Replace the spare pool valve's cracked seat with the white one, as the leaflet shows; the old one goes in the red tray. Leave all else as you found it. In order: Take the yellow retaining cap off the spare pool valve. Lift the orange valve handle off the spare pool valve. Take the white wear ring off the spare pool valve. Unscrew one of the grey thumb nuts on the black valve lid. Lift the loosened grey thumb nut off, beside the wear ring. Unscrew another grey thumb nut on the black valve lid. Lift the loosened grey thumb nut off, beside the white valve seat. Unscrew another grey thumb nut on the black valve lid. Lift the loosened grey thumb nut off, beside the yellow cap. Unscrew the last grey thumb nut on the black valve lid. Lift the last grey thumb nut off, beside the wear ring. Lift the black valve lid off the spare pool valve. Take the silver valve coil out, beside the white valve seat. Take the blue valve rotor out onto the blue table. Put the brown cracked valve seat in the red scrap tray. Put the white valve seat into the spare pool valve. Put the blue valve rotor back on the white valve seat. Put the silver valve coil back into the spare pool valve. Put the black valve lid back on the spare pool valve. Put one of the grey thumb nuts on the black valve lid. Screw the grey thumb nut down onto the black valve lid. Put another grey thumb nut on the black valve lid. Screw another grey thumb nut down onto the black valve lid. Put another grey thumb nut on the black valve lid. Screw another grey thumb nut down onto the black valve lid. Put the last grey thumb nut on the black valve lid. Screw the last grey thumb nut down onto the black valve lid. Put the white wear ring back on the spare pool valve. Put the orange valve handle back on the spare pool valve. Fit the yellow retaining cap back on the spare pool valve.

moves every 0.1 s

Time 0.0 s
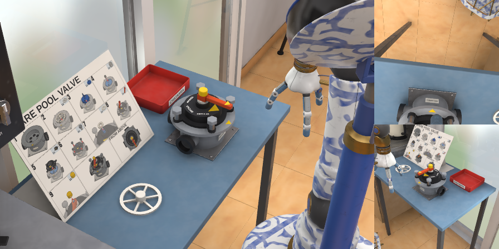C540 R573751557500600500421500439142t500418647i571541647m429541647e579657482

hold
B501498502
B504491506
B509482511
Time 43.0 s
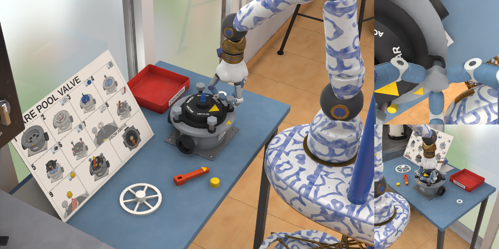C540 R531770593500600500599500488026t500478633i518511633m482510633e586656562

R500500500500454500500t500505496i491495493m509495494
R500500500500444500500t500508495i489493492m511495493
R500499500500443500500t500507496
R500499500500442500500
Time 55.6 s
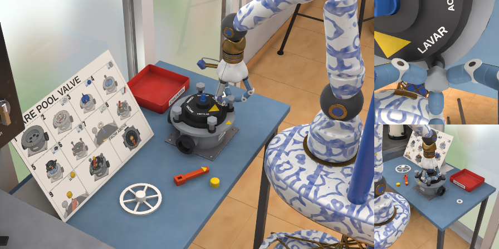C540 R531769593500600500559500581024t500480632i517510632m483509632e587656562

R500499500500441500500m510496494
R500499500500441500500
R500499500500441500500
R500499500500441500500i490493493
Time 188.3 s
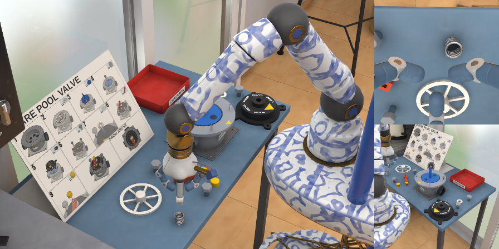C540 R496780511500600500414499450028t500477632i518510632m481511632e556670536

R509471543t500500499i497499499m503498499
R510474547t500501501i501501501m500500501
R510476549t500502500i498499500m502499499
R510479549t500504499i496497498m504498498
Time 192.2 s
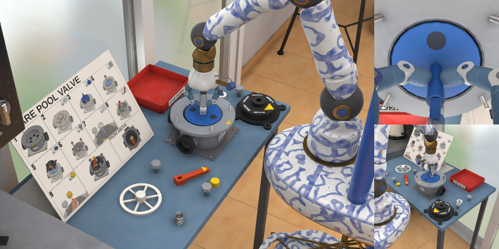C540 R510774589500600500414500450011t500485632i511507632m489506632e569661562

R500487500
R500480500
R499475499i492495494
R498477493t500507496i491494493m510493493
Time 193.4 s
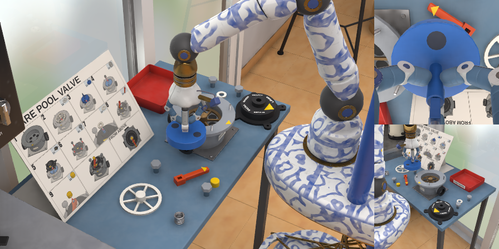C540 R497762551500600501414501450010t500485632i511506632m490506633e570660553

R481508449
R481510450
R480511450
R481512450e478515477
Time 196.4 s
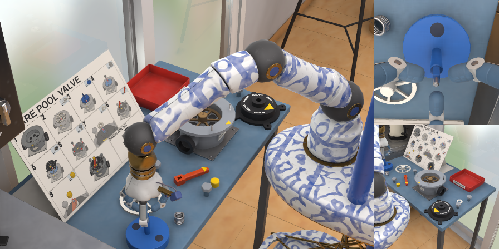C540 R475776488500600500413500450031t500476632i520512633m480512632e542687524

R501477503
R504484512
R509488523
R513491536
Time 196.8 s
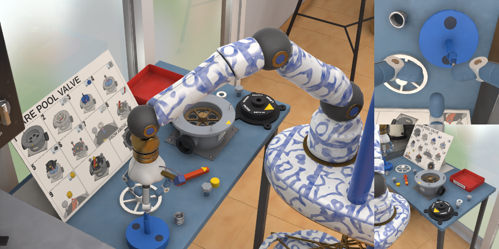C540 R477770495500600500414500450035t500475632i522513633m478513633e546681527

R516493544
R518495549
R519497551
R520498551
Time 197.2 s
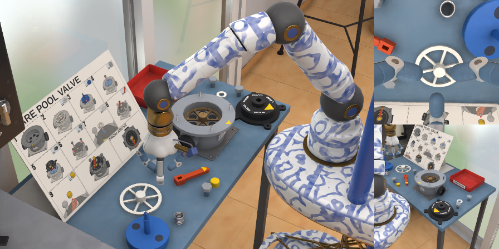C540 R485768517499600500414499450035t500475632i522513633m478513633e554671538

R520499551e519484518
R519500552
R519501552
R519501551
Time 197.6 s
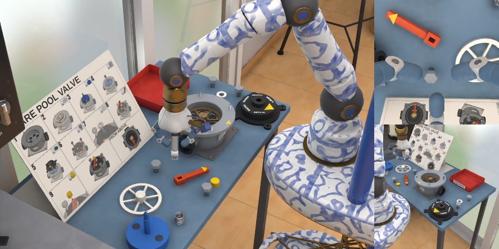C540 R493768540499600500414499450035t500475632i522513633m478513633e562664547

R519502550500501499500
R519503550
R519504551
R519504551
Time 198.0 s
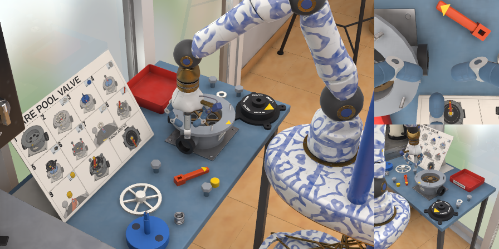C540 R501770562500600499413499450035t500475632i522513633m478513633e567661554

R519505551
R519507550
R518509547
R514510538
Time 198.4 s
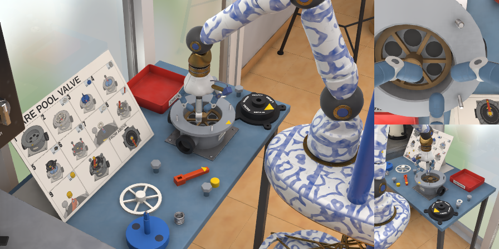C540 R508773583500600500413500450035t500475632i522513633m478513633e569661561

R510512528
R506515515
R502518506
R500517501
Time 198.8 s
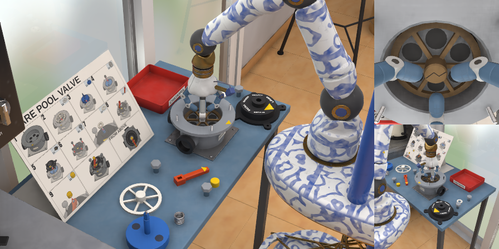C540 R510780589500600500413500450035t500475632i522513633m478513633e566663564

R500514500
R501507500
hold
hold
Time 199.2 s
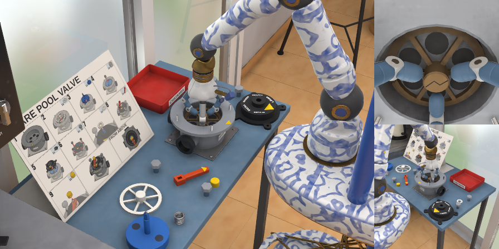C540 R510783589500600500413500450035t500475632i522513633m478513633e564664565

R500501500500499500500t500504501i498498500m502499500
Rt500506501i496497500m504497500
hold
Rt500504500i496498500m504498500
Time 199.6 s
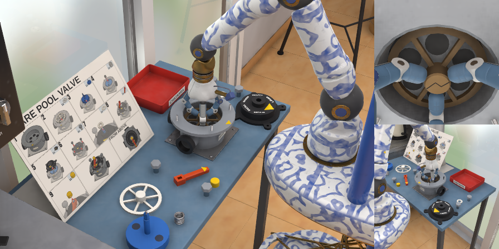C540 R510783589500600500414500450026t500480633i519511633m481510633e564664565

Rt500498500i499500500m504498500
Rt500499499i499499499m501500499
Rt500503497i495497497m504498497
R501500500t500506497i491495495m507496495
Rt500505498i493496496
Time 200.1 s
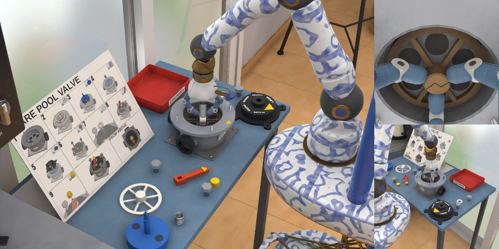C540 R510783589500600500414500450024t500480632i518510632m483509632e564664565

Rt500504498i493496496
R500499500
R500494500
R500487500
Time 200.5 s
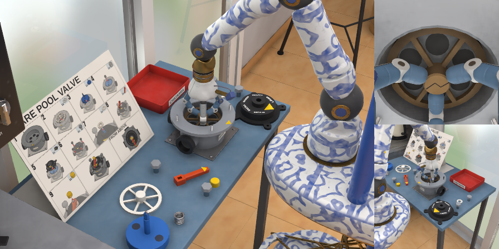C540 R510782589500600500414500450023t500480632i518510632m483509632e564663565

R500478500
R500473500
R498473503
R494476508t500505497i491496495m508497496
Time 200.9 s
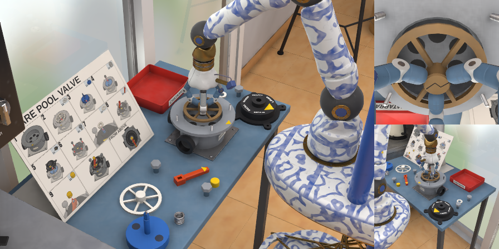C540 R510772589500600500414500450023t500480632i518510632m483509632e570661563

R489482516t500506497i490495494m509496495
R484488523t500507496i489494493m510495494
R477495531e477512510
R472501538e470517514
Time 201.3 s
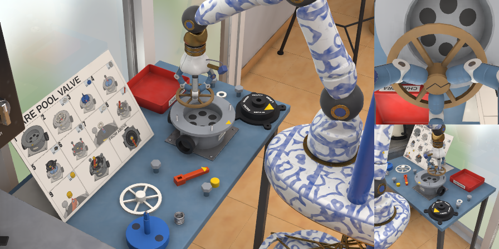C540 R503766599500600500414500450023t500481632i517510632m483509632e566663566

R469506543
R470511544
R471515543
R470517541
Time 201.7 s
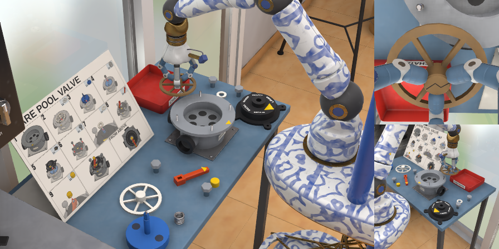C540 R489770617501600499414500450023t500481632i517510632m483509632e551675576

R470520542
R471522541
R472523538
R475523534
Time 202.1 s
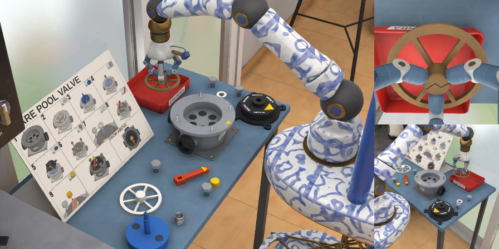C540 R476779634501600499414500450023t500481632i517510632m483509632e539693589

R482519525
R489515515
R495508506
Rt500505498i491495495m509497496
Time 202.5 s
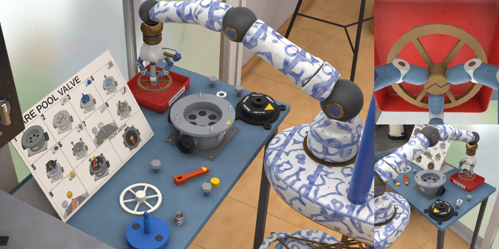C540 R471786642500600499413500450023t500481632i517510632m483509632e535705595

Rt500504498i493496496m507498497
hold
R500501501
R500508502
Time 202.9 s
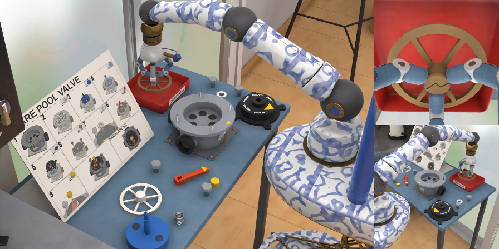C540 R471786642500600500413500450023t500481632i517510632m483510632e535705595

R500517503
R500522503
R501523502t500503498i494497496m505498497
R501518501t500501499i498499499m502499499
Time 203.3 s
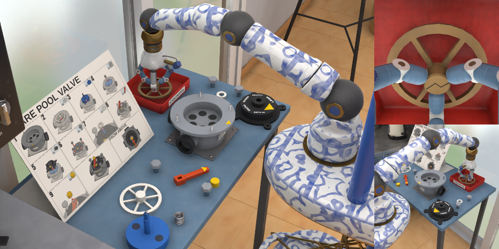C540 R471795643500600500413500450023t500481632i518510632m483510632e534710596

R501511500t500499500i501500500m499500500
R500504500t500499500i501500500m499501500
Rt500498500i501501500m499501500
Rt500497500i502501500m498501500
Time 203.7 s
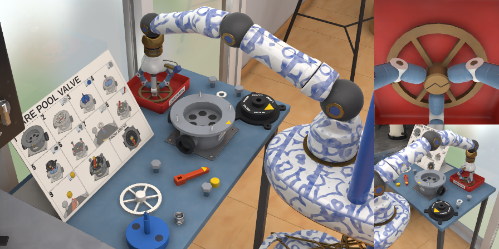C540 R471798643500600500413500450027t500478632i519511633m482510632e534711597

R500500500t500496500i503502500m497502500
hold
hold
Rm499501500
hold
hold
Rm499500500
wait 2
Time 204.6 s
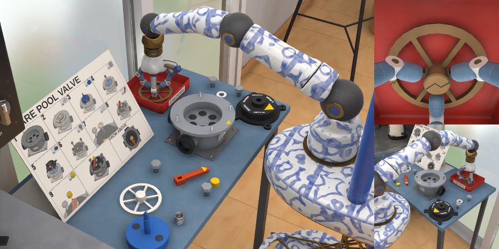C540 R471798643500600500413500450035t500475632i522513633m478513632e533711597

R500491500
R501481500t500499500i501501500m499501500
R502473497
R505469493
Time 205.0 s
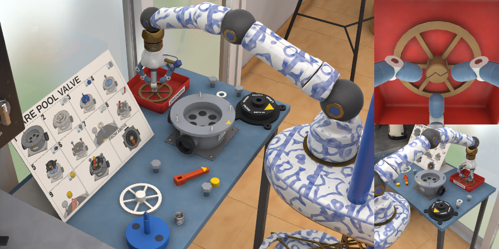C540 R471791643500600500413499450036t500474632i523513633m477513632e535707596

R511468485500499499500
R516470478500498499500
R520473469500498500500e516456473
R524477461500498500500
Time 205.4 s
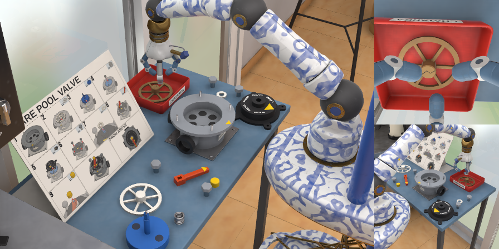C540 R478778634499600500415500448037t500474632i523513633m477513632e541690587

R525482456500497499500
R524486453499497499500
R521489451499497499500
R518492449499496499500
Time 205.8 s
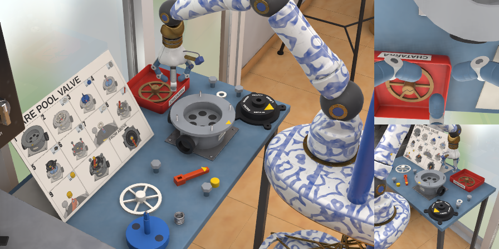C540 R488771614499600501417500444037t500474632i523513633m477513632e551674575

R515495447499496499500
R512497447499497499500
R508499446500497499500
R503501445500497500500
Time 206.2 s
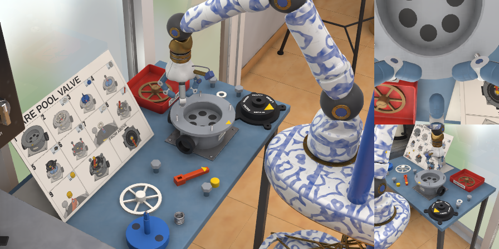C540 R494770591500600501420500440037t500474632i523513633m477513632e560666565

R498503445499497500500
R495504446499497499500
R491505448499497499500
R487507449499497500500
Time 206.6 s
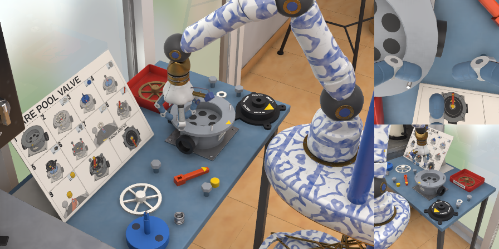C540 R493772567500600500423500436037t500474632i523513633m477513632e561665557

R483508450500496500500
R480509451500496500500e484511480
R478511453499497500500
R475512454499497501500
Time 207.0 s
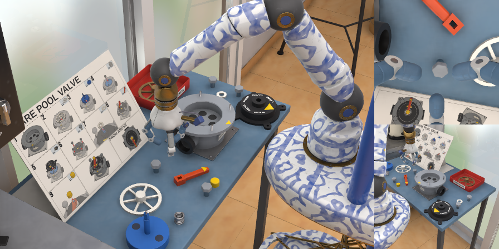C540 R485776545501600500426501432037t500474632i523513633m477513632e553670549

R472514456500497501500
R471516458500497501500
R472519464
R476520470499498501500
